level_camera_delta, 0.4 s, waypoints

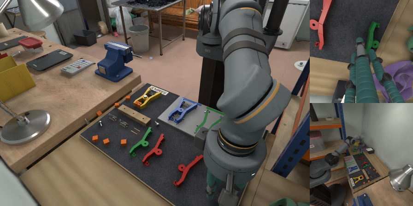R 126 471 207, 1 100 1, 93 -1 38, 32. Base. Camera 529, -4 65 76, 100 7 0

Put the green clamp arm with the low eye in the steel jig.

R503508478498516501500 B500500500
